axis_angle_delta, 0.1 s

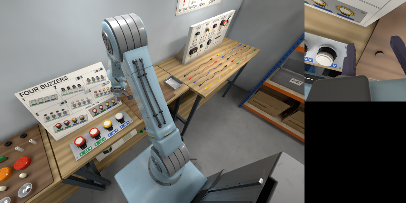R 520 -29 882, 10 10 -99, 50 -87 -4, 54. Base. Camera -2 135 1466, 49 -41 -77, -65 -76 0

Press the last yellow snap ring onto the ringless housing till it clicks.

position: 4.5 -4.1 -0.4; rotation: 0.13 -0.27 0.95 10.8
base: 0.0 0.0 0.0
